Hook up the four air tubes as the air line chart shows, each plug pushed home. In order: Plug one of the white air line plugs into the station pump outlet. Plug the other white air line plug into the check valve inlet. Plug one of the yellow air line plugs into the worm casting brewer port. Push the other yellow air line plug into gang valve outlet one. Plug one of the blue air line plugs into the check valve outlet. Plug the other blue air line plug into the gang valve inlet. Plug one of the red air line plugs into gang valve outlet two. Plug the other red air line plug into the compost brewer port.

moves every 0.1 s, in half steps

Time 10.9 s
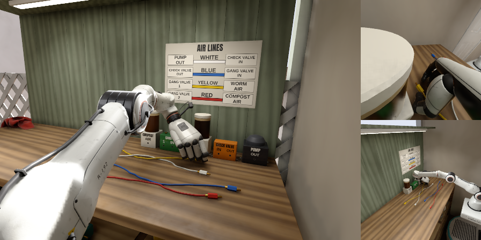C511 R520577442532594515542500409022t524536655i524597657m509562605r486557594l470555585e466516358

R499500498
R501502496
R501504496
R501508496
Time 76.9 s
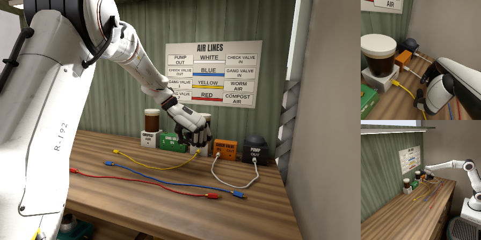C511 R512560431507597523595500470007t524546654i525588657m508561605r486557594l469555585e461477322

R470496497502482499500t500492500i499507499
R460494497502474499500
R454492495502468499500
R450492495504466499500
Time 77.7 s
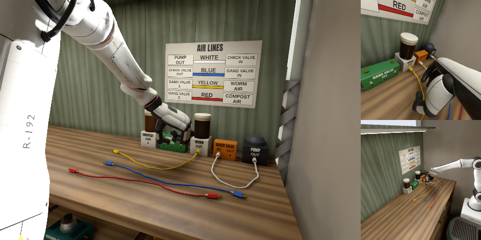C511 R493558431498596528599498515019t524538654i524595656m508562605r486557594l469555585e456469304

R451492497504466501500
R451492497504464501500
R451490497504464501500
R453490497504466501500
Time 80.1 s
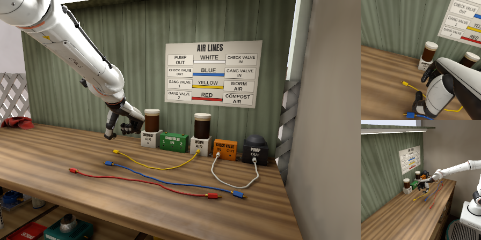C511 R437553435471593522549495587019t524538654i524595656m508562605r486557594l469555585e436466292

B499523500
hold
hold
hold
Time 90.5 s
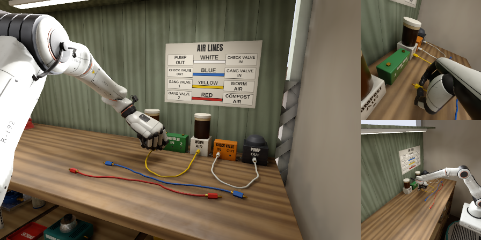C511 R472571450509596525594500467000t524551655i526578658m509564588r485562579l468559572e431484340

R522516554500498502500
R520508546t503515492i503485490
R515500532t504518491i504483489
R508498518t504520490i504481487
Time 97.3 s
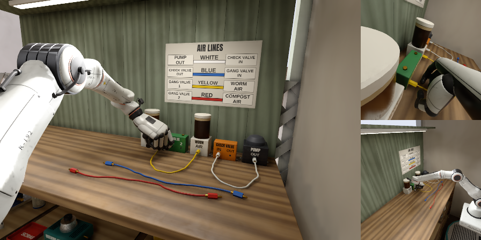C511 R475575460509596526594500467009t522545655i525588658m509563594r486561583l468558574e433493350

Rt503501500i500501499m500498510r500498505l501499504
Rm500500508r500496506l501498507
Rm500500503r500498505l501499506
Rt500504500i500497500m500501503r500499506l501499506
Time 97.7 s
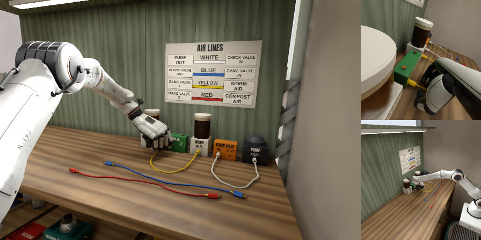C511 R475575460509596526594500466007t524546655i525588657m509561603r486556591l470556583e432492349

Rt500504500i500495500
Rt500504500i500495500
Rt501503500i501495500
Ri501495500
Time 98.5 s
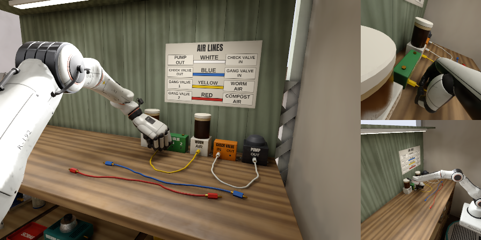C511 R475575460509596526594500466000t524555655i526577658m509562605r486557594l470556585e433492349

Rt500504500i501494499
Rt500505499i501494498
Rt500501499i500498499
Rt501510495i502490494m500500498r500500498l500500498
Rt503518490i504482488m500500495r500500496l501500496
Rt504525485i505476483r500500496
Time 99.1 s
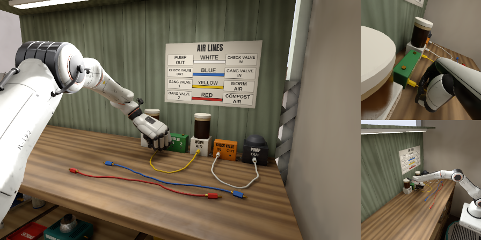C511 R475575460509596526594500466000t524556655i526575658m509562603r486557592l470556583e433492349

R502496500m500500495r500500496l501501496
Rm500500496r500500496l501501496
R503494505m500500496r500501496
R504492507m500500496r500501496l500501497
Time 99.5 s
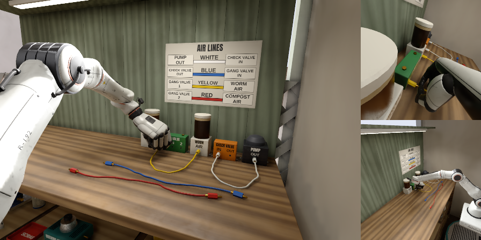C511 R475575460509596526594500466000t524557655i527575658m510562596r486557586l470557578e433493349

R506492510m500500496r500501496l500501497
R506492512m500500496r499501496l500501497
R507492514m500500496r499501497l500501497
R509492516m500501497r499501497
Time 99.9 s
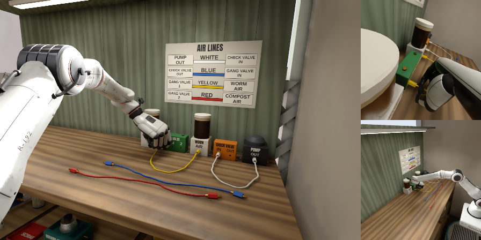C511 R475574461509596525594500466000t524557655i526575658m510562591r486558581l469558574e433494350

R508492518m500501497r500502498l500501498
R508490518m500502498
Rr500502499
Rr499502499
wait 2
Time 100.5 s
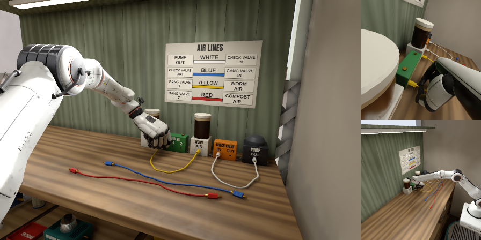C511 R475574461509596526594500466000t524557655i526575658m510564589r485561579l469559572e433494350

hold
R510488519
hold
R510490517
R509490516
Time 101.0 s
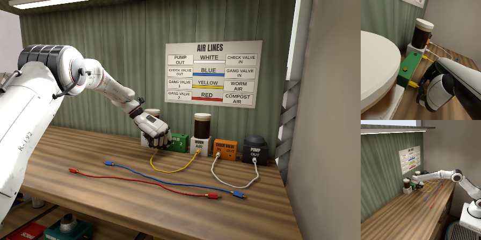C511 R476574461509596526594500466000t522557655i526575658m510564589r485561579l469559572e433494350

R507490516
R504490517
Ri505476483
hold
R507492516
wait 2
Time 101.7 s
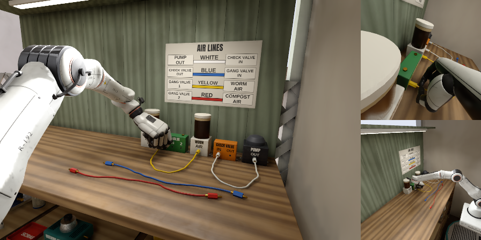C511 R476574461509596526594500466000t522557655i526575658m510564589r485561579l469559572e433494351

R506492510
R503496503
R502498500
R500502500
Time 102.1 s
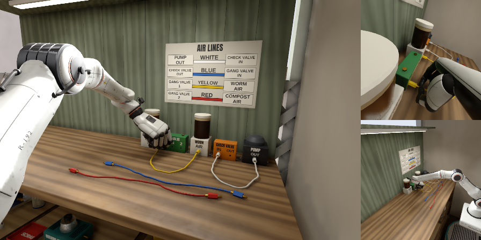C511 R476574461509596526594500466000t522557655i527575658m510564589r485561579l469559572e433493350

hold
Ri505477484
Rt505520488i504479486m500500501
Rt505517490i504482489m499499502r500500501l501500501
R500498498t504514492i503485491m499499503r500499502l501499502
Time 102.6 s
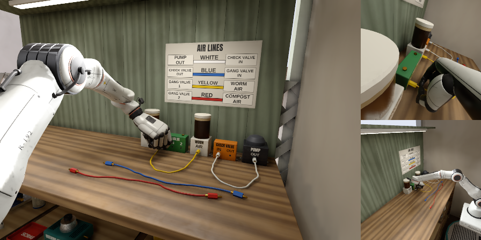C511 R476575461509596526594500466000t522557655i526575658m509564590r485561580l469559573e433493350

Rt504512493i503487492m500499503r500499503
Rm500499504r500499503l501499503
Rl501499502
Rt502513493i500486492r500500502
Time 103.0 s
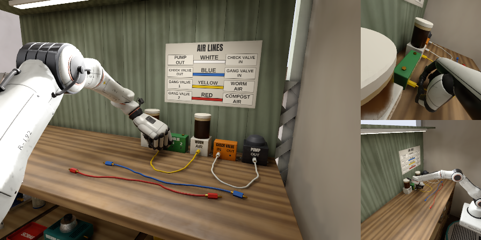C511 R476575460509596526594500466000t524557655i530575658m509562594r486559584l469558576e433493349

Ri500486491
Rt501514492i498486491
Rt499509494i493491493m500500503r500499502l501499502
Rt500498497i495501496m500499508r500500504l501499506
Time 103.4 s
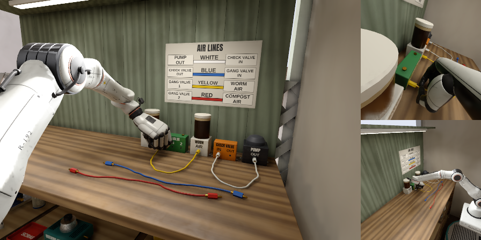C511 R476574461509596526594500466000t521556655i526575657m509562596r486559585l470557577e433493350

Rt504491500i499511499m500500505r500498509l500499505
Rt503490501i498513500m500500503l500500504
Rm500500503l500500503
Ri499503500m500499505
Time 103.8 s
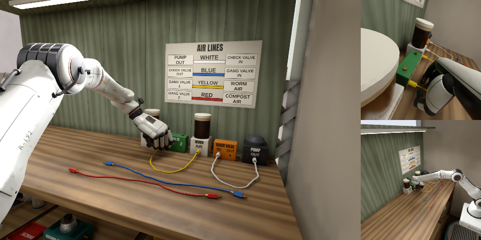C511 R475575461509596526594500466007t524547655i525588657m509561602r486557594l469556583e433493350

Rt500499500m500500503
Rm500501502l501499501
Ri500499500
hold
R500492498
R501486496
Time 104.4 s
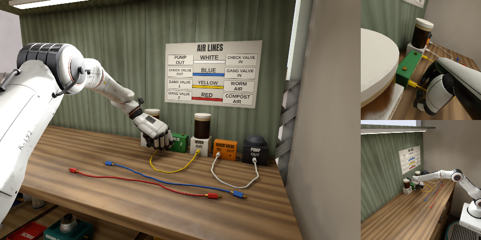C511 R476574461509596526594500466007t524546655i525587657m509562605r486557594l470555584e433493350

R499480494
R496474489
R493462478
R490456465
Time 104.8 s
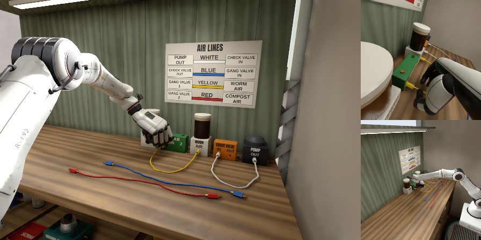C511 R475570459509596526594500466007t524546655i525587657m509562605r486557594l470555584e432490346

R486458454
R482464446
R483474451
R486482462
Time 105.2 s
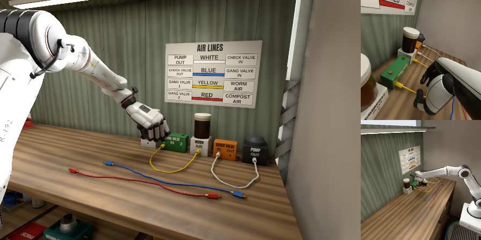C511 R471561448509596527594500467007t524546655i525587657m509562605r486557594l470555584e431481336

R495492478
R500498492
hold
hold
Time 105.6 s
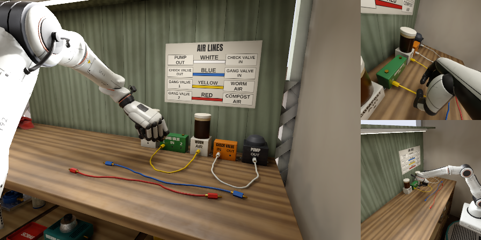C511 R470560446509596526594500466007t524546655i525587657m509562605r486557594l470555584e431480334

hold
R514496485500508500500t500495500i499505500
R527496471502518500500t500493500i499507500
R538494462502526499500
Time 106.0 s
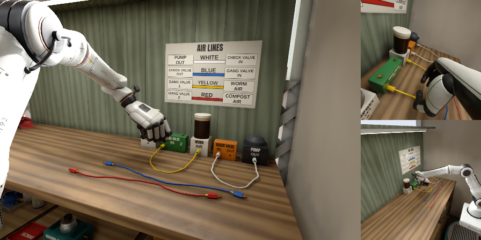C511 R474560442512596526591501458015t524541655i524593657m509562605r486557594l470555584e431480334

R542494459500532498500
R545494455500536500500
R548496454500538500500
R548494454500538498500
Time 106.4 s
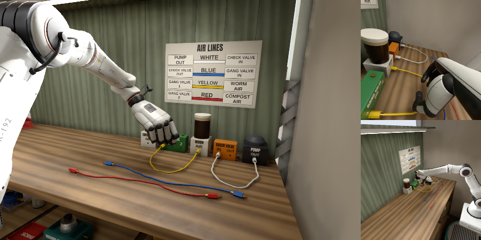C511 R484559432519596523576501435018t524539655i524594657m509562605r486557594l470555584e434480334

R548496454500538498500
R545494455500536498500
R547496456499536498500
R547496456499538498500
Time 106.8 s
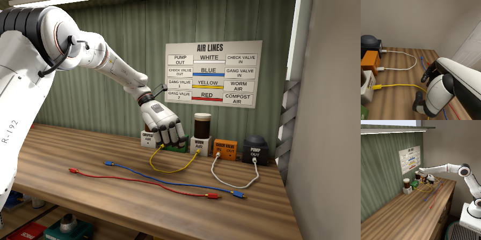C511 R493558424525595519558501419018t524539655i524594657m509562605r486557594l470555584e438481335

R547496456500538498500
R547494456500536498500
R548496454499538498500
R545500455498538500500
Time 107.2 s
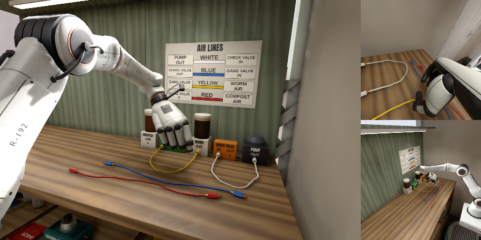C511 R505557413530595510530501405018t524539655i524594657m509562605r486557594l470555584e444484337

R547500456499536498500
R550502454499536498500
R547506456499538498500
R547510458500536498500
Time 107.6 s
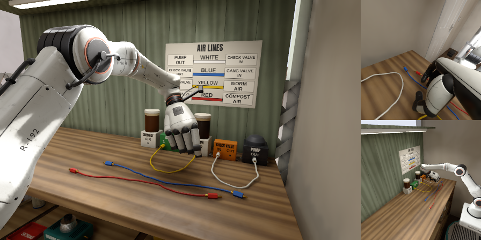C511 R515558403533594501502500400018t524539655i524594657m509562605r486557594l470555584e451487340

R547512456499536498500
R547512456499536498500
R545514457500536498500
R545518457499536498500
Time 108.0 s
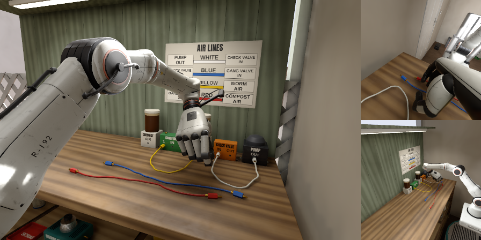C511 R526561393533594492474501403018t524539655i524594657m509562605r486557594l470555584e459492341

R544520459498536500500
R544522461498536500500
R540520462499532498500
R530516470500522498500
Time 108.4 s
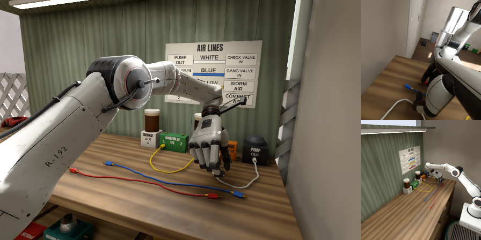C511 R535566385531594482450500413018t524539655i524594657m509562605r486557594l470555584e469499343

R516508483500512498500
R506502491
hold
hold
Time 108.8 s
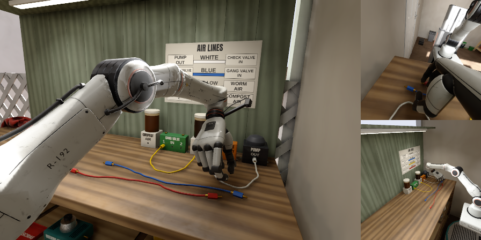C511 R537567383531593481447500415018t524539655i524594657m509562605r486557594l470555584e471500343

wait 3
R498498500
hold
R498500500
hold
hold
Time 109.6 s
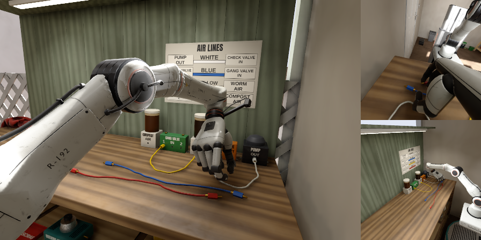C511 R536567384531593481448500415018t524539655i524594657m509562605r486557594l470555584e471500343

R509512488502500499500
R522526476504500499500
R527538473507500497500
R521540478507502496500
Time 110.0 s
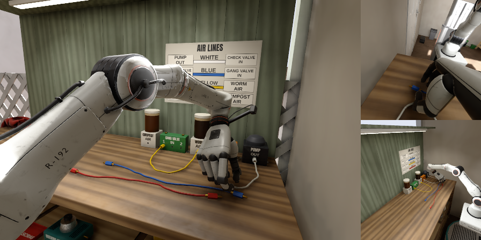C511 R541574380532593484447504415018t524539655i524594657m509562605r486557594l470555584e472498340

R511530488507502497500
R505516495
R501506496
hold
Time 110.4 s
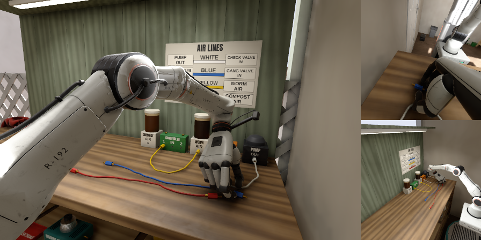C511 R542577379533593485447505416018t524539655i524594657m509562605r486557594l470555584e473498339

hold
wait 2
R499500498
R499502498
R501504496500500498500
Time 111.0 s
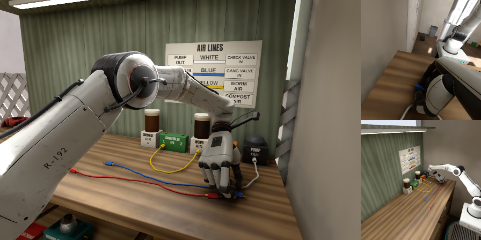C511 R542578379533593486447506416018t524539655i524594657m509562605r486557594l470555584e473498339

R501506496
R499506496
R499508498
R499508498
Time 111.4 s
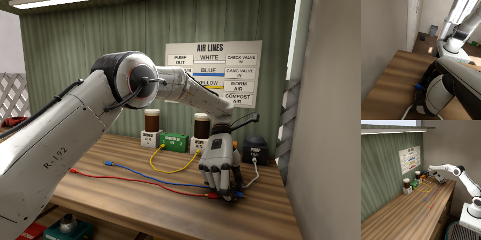C511 R542579378533593486447506416018t524539655i524594657m509562605r486557594l470555584e473498339

R499498498i500501500
R500496500
hold
hold
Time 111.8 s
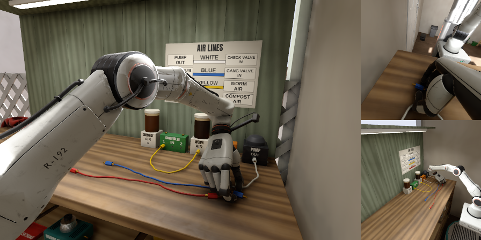C511 R543579378533593486447506416018t524539655i524595656m509562605r486557594l470555584e473498339

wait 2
Rt500502500i500499501
Rt500505500i500495501
Ri500495500
Ri500495500
Rt500502500i501494500
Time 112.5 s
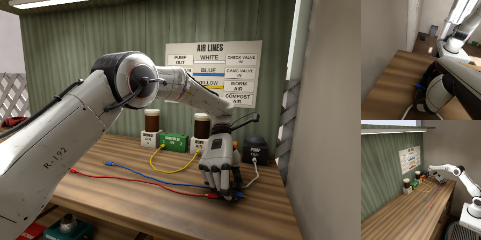C511 R543579378533593486447506416012t524543655i524591657m509562605r486557594l470555584e472498339

hold
Rt500502500i501494500
Rt500503500i500494500
Rt500503500i500494500
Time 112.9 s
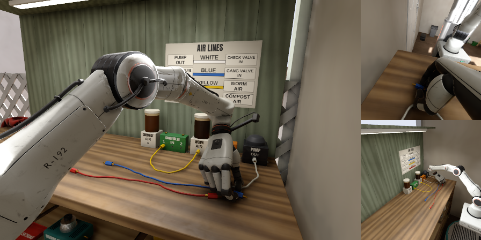C511 R543579378533593486447506416007t524545655i526584657m509562605r486557594l470555584e472498339

Rt500504500i501494500
Rt500504500i501494500
Rt500501499i500497498
Rt501510494i502490493m500500497r500500497l500501498
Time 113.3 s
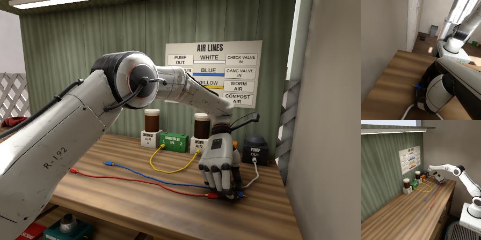C511 R543579378533593486447506416001t524548656i526579658m509562605r486557594l470555584e472497339

Rt503519490i504482488m500499495r500500496l501500496
Rt502516492i503486492r500500496l501501496
Rt502517492i503484492m500500495r500500496l501501496
Rt502515493i503486493m500500495r500500496l501501496
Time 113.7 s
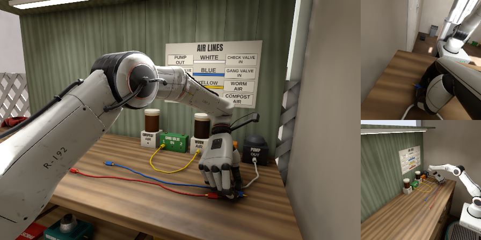C511 R542579378533593486447506416000t525549654i527578656m509561599r486557589l470556580e472497339

Rt501512495i501489495r500501496
Rt501514493i500488493m500500496r500501496l500501497
Rt502517492i501485492m500500496r500501496l500501497
Rt502519491i503483490m500500496r499501496l500501497
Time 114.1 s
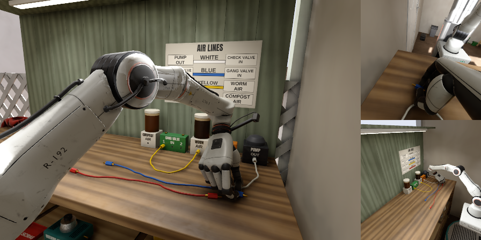C511 R543579378533593486447506416000t525549654i526577656m509562594r486558585l470558576e472497339

Rt503521490i504482489m500501496r499501497l500501497
Rt503521489i504481488r499502498
Ri503480488m500502498r500502498l500501499
Rt503521488i504480487
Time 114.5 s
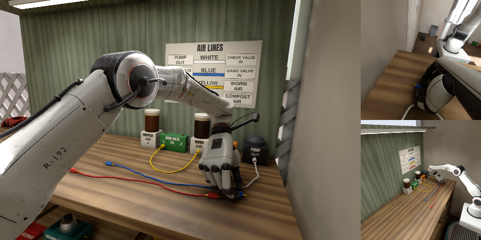C511 R543579378533593486447506416000t525550654i526578657m509563590r486559581l469559573e472497339

Rt503522488i504479487r500502499
hold
hold
hold
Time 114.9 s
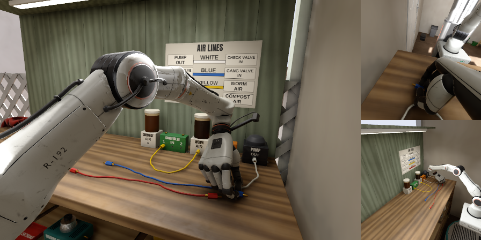C511 R542579378533593486447506416000t525550654i527578657m509564589r486561580l469559573e472497339

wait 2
R500494498500498500500
R500486498502494500500
R499476498502484499500t503521489i504480487r500501499l500500499
R496468499502472499500t502516492i503484491m500501498r499501498l500501498
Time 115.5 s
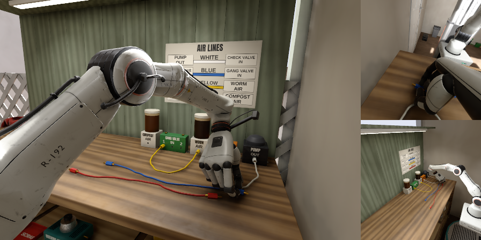C511 R543576378534593489452507412000t525550654i526578657m509564589r486561580l469559573e471495337

R497466503504466501500t501512494i502488493r499501497
R499470506504464501500t502513494i503487493r500500499
R499474512504464501500t502516492i503485491m500500501l501500501
R498478516504466501500t502518491i503483490r500500501l501499501
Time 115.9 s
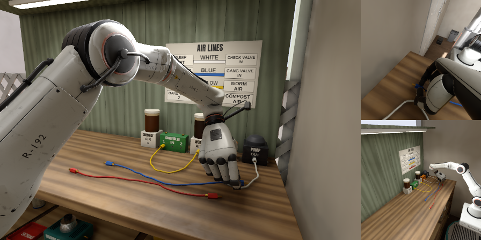C511 R543571380535594500474509404000t525550654i527578657m509565587r486562578l468560571e464487332

R500480518502466500500t503520490i504481488
R499484522504464501500t503522488i504479486
R498488524504464501500
R499490522504466501500
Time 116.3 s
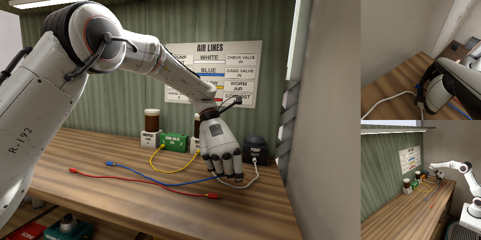C511 R543567386532594512504512401000t525550654i527578657m509565589r486562579l469559572e459482328

R500492525504464501500
R502494525504464501500
R500496525504464501500
R500496525503466503500
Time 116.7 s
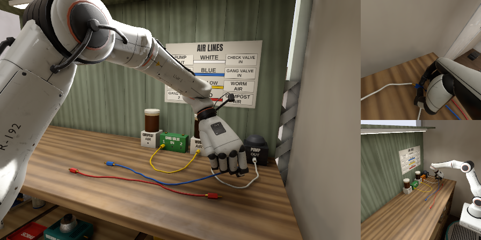C511 R543567393526594523531514406000t525550654i527578657m509565589r486562579l469559572e456479325

R500498525503466503500
R502500525503464503500
R502500525503464503500
R502500525503464503500
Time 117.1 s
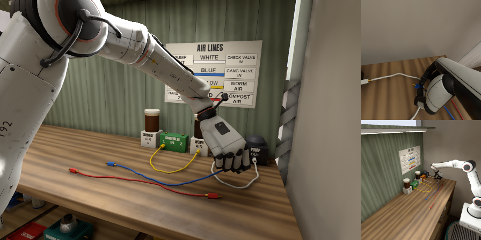C511 R543567399516594530555517418000t525550654i527578657m509565589r486562579l469559572e455477322

R503500523503464503500
R502500525503464503500
R502500525503466503500
R502502525501466502500
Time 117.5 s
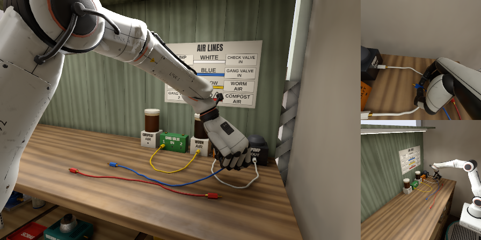C511 R543568406505594534574519436000t525550654i527578657m509565589r486562579l469559572e454476320

R504500526501464502500
R504500526501464502500
R504502528501464502500
R504502528501468504500
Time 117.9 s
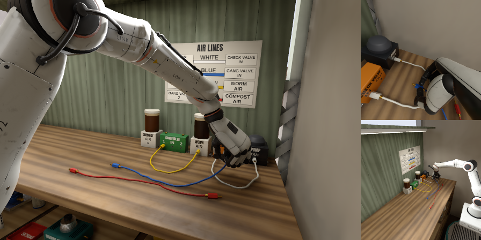C511 R543569412493594534589521459000t525550654i527578657m509565589r486562579l469559572e456477320

R503502523501480502500
R500500518502492500500
R498500510t503521489i504480487
R500498502t502516492i502484491m500500499r500501499
